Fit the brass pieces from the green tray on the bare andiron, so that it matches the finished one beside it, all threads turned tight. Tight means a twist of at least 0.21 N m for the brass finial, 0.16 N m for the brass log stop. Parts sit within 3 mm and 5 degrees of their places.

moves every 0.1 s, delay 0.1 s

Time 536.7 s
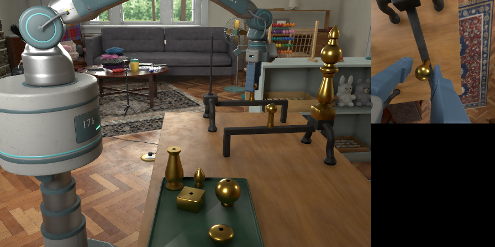C520 R566580565500600500534500594046e481477542

R489498498500447500500
R490498497500447500500
R491498495500447501500
R494499493500451501500
R496498492501458500500
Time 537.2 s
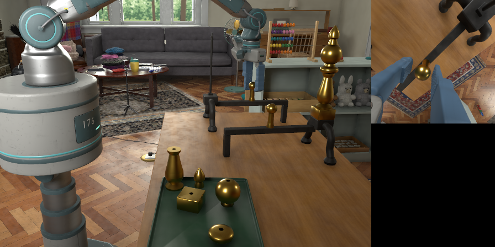C520 R561580564500600499438501579046e479472541

R497498494500471500500
R498498497500487500500
hold
R499499499
hold
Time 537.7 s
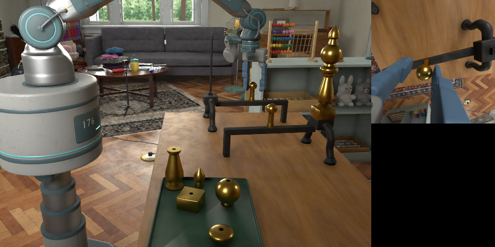C520 R560580562500600500410500544046e478471540

hold
hold
R499499499
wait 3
R498499500500500500460
R498499500500500500460
R499498499500500500460
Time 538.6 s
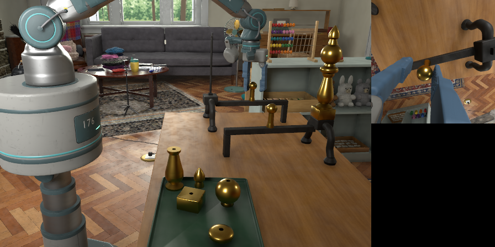C520 R560580562500600500411500545046e478471540

R499498499500500500462
hold
hold
R499498500500508500500
R500498501500522500500
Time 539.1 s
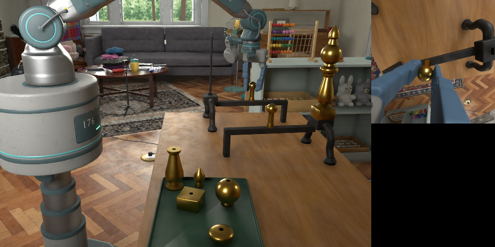C520 R560580562500600500411500546028e479471540

R502498502500535500500
R503498503500544499500
R504498502500549499500
R505498502500551499500
R505498500500551499500
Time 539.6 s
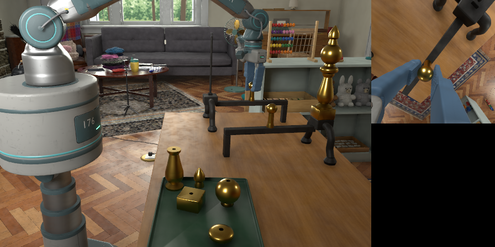C520 R563580564499600500467500595028e480474541

R505498499500551499500
R505498498499551499500
R505498496499551499500
R504498495500551500500
R503498494500551500500
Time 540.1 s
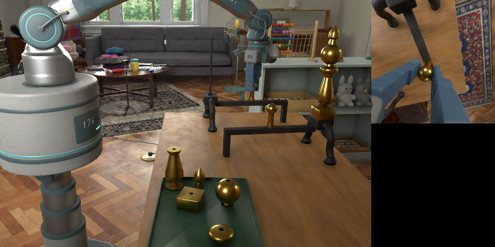C520 R567580563500600500567500574028e482478540

R502498494499549500500
R501498493499547500500
R500498494499543499500
R499498494500539499500
R498497495500536500500
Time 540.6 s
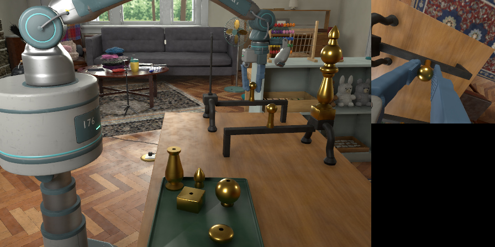C520 R568581561501600500600499499028e482478539

R497497495500535501500
R497497495500536501500
R496497495500536500500
R496496496500535500500
R495497496500535500500
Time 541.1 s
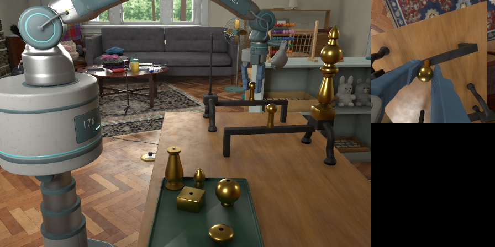C520 R567581558500600500582499443028e482477538

R495497497500534500500
R495497497500530500500
R496497498501522500500
R497497499501511500500
hold
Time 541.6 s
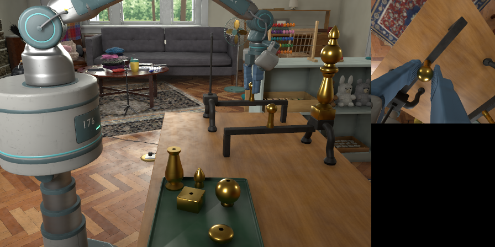C520 R566581557501600499545499411028e481475538

hold
hold
R499496500
R499495500
hold
hold
R499495500500501500537
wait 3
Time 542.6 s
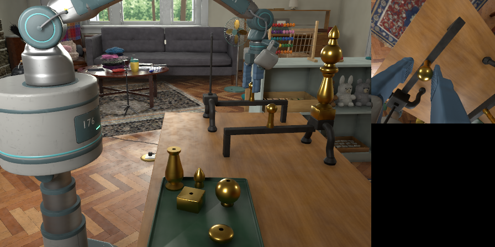C520 R566580557501600499544499410057e481475538

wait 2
R497499498
R495498495
R492498493
R488497492
R483496487
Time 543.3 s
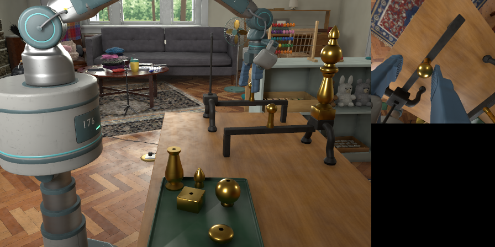C520 R565580556500600499544499410064e480473537

R478495476500500501500
R475495464500501501500
R476495455500503502500
R476495451499504503500
R476497450498505504500
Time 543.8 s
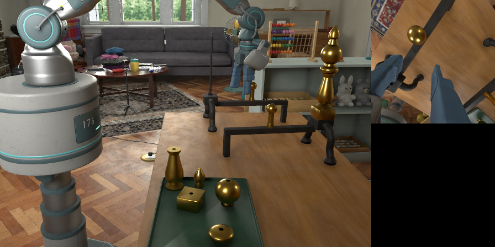C520 R554578540499600499542500409064e475461529

R477497451498507505500
R477497450497509506500
R477498449497510507500
R477498450498510508500
R477498450498510508500
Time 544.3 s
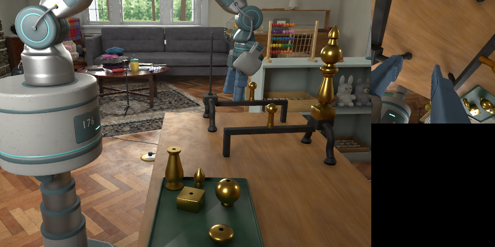C520 R542577513490599497529500404064e472456516

R477498450498510508500
R477499450498510508500
R478499450498511507500
R478500451499511507500
R478500451499510508500
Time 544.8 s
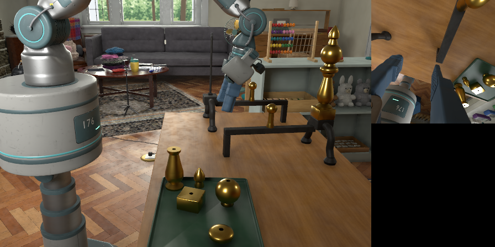C520 R530577483474597498507500400064e471458498

R478501451499510508500
R478501451500510508500
R478502451501510508500
R479503451500510507500
R478504452500510507500
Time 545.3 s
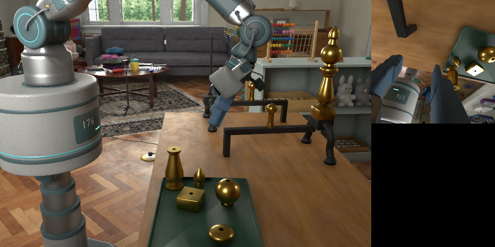C520 R520578458462592505489501401064e471464484

R478504453501510508500
R479506453501509507500
R480508453501508506500
R480511454501506505500
R480515455500505504500
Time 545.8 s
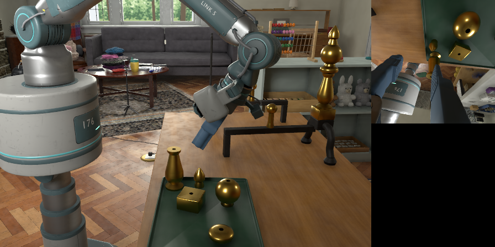C520 R509582431452586515471501404064e470479466

R482519459500504503500
R485523465
R489523476
R494518489499500500500
R498511498
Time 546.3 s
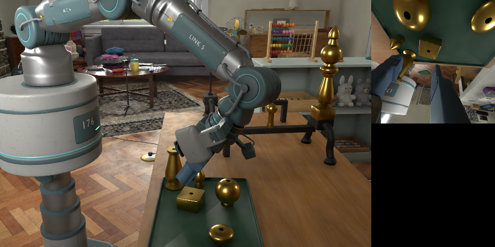C520 R500594409449584519465501406064e467499452

hold
hold
hold
hold
hold
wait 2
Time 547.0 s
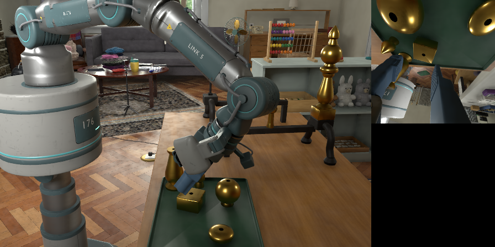C520 R500596409449584519465500406064e467500452

R499499501
R499500501
R499508502
R500516502
R500519503
R500518503
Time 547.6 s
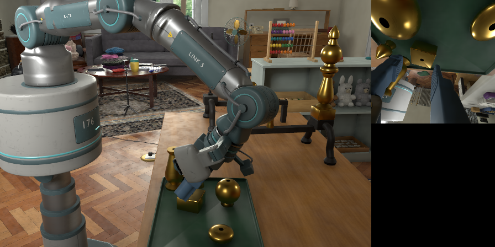C520 R501601409449584519465500406064e468504452

R500514503
R500509503
R499504503
hold
hold
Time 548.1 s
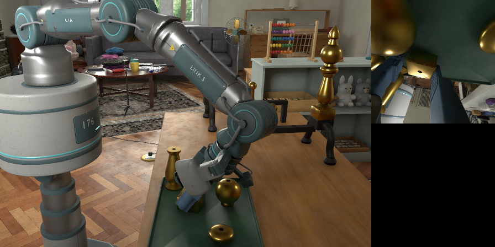C520 R501607410449584519465500406064e469509452

hold
hold
hold
R499499502
R500500503
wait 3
R499498502500500500460
R499498502500500500460
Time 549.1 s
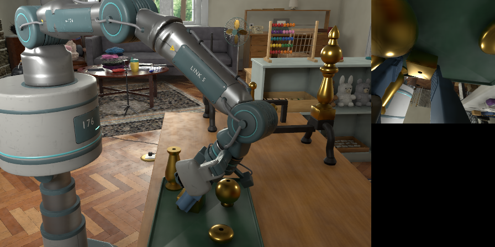C520 R501608410449584519465500406064e469509452

R499498502500500500460
R499499502500500500460
R499499502500500500490
R499499502500500500490
R499496502500500500490
R499490502
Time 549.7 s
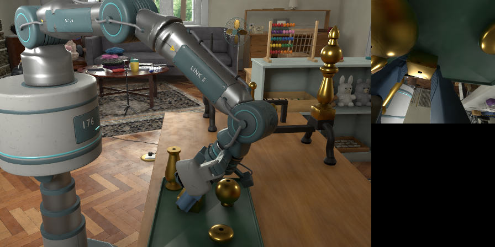C520 R501608411449584519465500406052e469509452

R499479501
R499467501
R499457503
R500451508500499500500
R502449515500497500500
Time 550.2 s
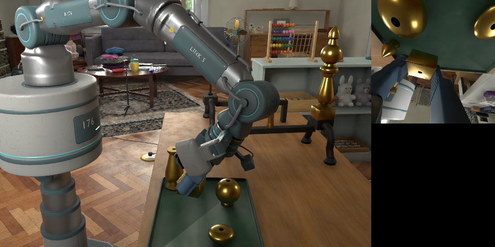C520 R501596411449584519465500406052e468499453

R504452525500494500500
R506457533501492501500
R507462538501489501500
R507465540500486500500
R507467542500482500500
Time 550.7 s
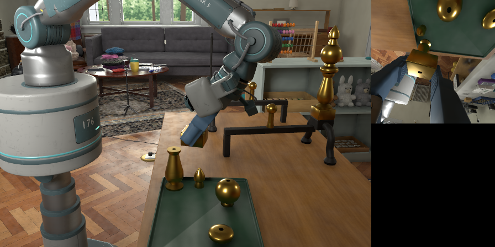C520 R504572425447584512478500402052e467475465

R508468543501480500500
R509470543501478501500
R509472544501477501500
R509473545501477500500
R509474545500477500500
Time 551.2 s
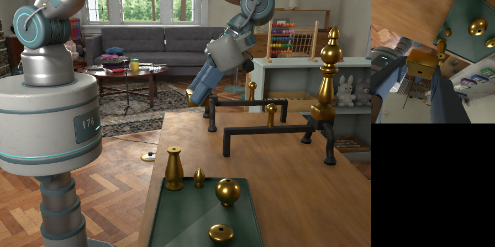C520 R508556448446584490518500402052e465456486

R509475545500477500500
R510476546501477500500
R510476546501477500500
R510477546501477500500
R510478546501477500500
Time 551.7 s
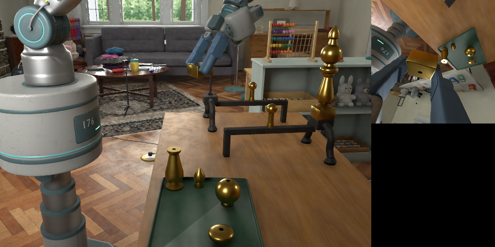C520 R513544472456584467559499419052e459443506

R511478546501477500500
R511479547501477500500
R510480547500477501500
R510480547500477501500
R511481547501478500500
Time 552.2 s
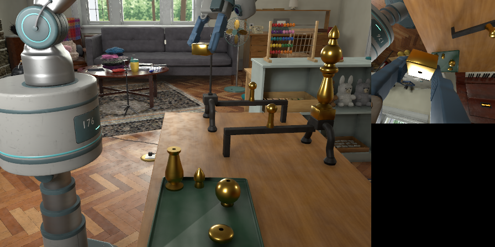C520 R520532501476583450590500457052e450435525

R511481547501478500500
R511482547501479500500
R510482548501482500500
R510483549501485500500
R510484549501488500500
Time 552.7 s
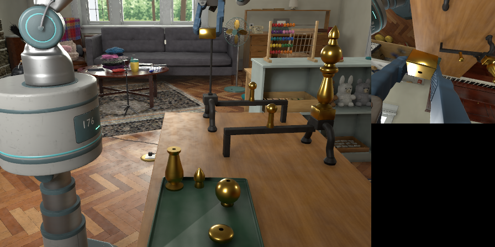C520 R526524525495583445600500492052e445433534

R510485548500491500500
R508487544500495500500
R506490538500497500500
R504494526
R502496515
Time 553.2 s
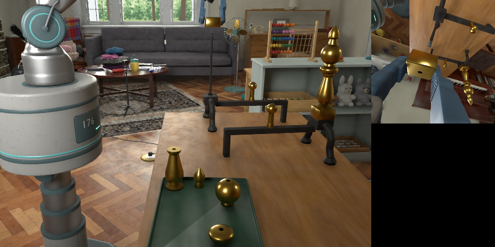C520 R531517551504583445600500507052e447437545

R500497505
hold
hold
hold
hold
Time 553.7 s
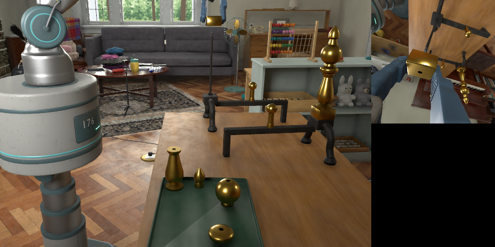C520 R532517555504583445600500507052e448439547

hold
hold
hold
R498498500500500501500
R498498498
R498498497
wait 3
R497503501
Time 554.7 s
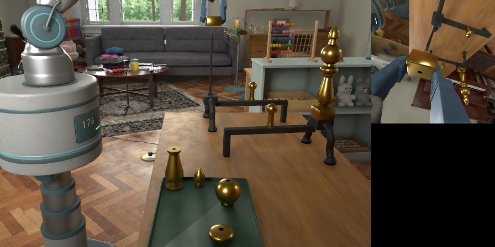C520 R532517554503583445600501507052e448439547

R495508502500499500500
R495510501
R497509500500499500500
R498508499
R498507499
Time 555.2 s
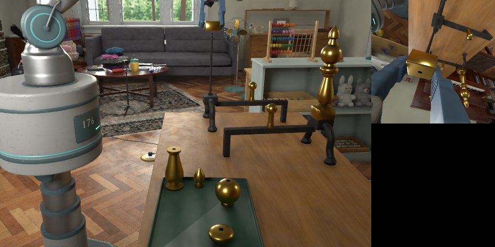C520 R531522555505583445600500508052e448439548

R498506500
R499506500
R499505500
R498504499
hold
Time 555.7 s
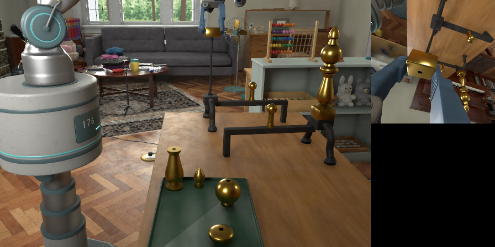C520 R531526555504583445600500508052e449440548

R498499499
hold
hold
R498507499
R498518500
R499531500
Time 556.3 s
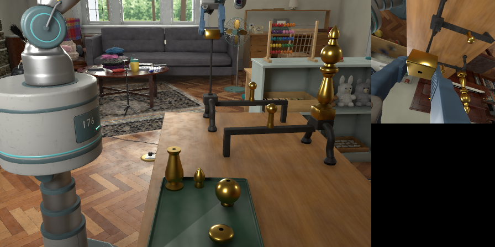C520 R531529555504583445600500508052e449441548

R499540500
R498544500
R498544500
R498544500
R499544500
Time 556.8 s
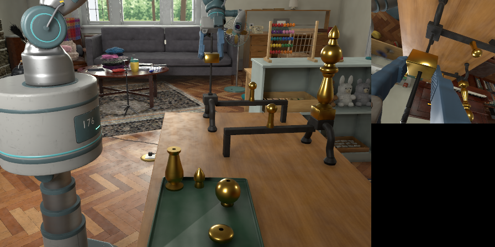C520 R531551555504583445600500508052e456448552

R498543499
R498539499
R498530499
R499520500
R499513500
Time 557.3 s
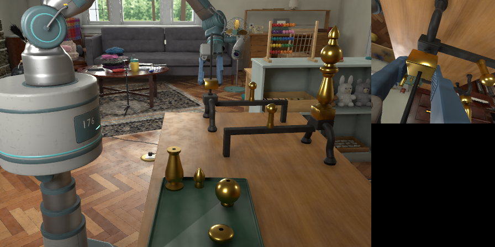C520 R531574555504583445600501508052e464458556

R498508500
R498505500
R499503500
hold
R499500499
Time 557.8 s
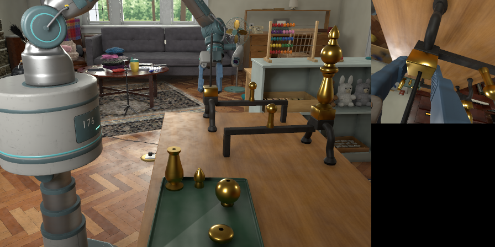C520 R531580555504583445600500509052e466461557

hold
hold
R499501499500500500512
hold
hold
hold
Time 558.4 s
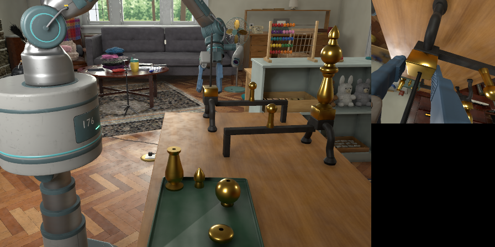C520 R531581555504584445600500509064e466462557

hold
hold
R499496499
R501494500
R502490500
R501486499
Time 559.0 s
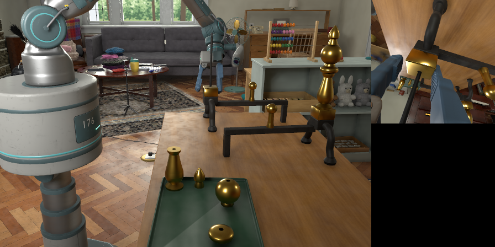C520 R531580555504584445600500509064e466462557

R499476499
R498462499
R498450499
R499445499
R499444497
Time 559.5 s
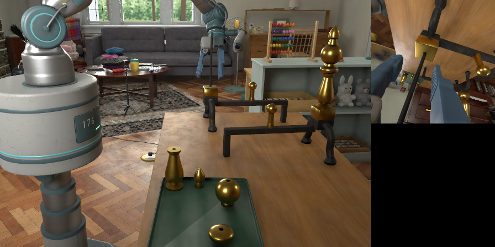C520 R532560555505584446600500509064e458451553

R499444493499498500500
R499446486499495500500
R498449477500493500500
R499453469500490500500
R499458463499486500500
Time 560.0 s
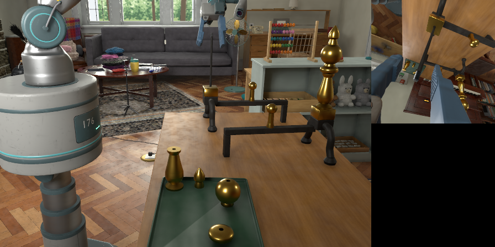C520 R532532548510584446598500518064e446436543

R498465457499482500500
R497472453500480500500
R495478450500478500500
R494483449500476500500
R492488449500476500500
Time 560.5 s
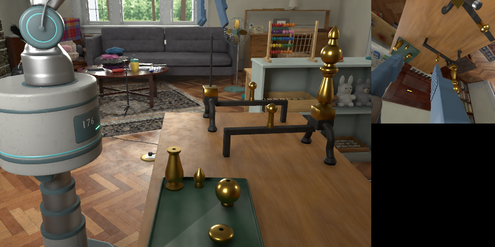C520 R532517526526584452587500549064e431425530

R490493448500476500500
R488498449500477500500
R486502452500477499500
R485504457499479499500
R485506464499482500500
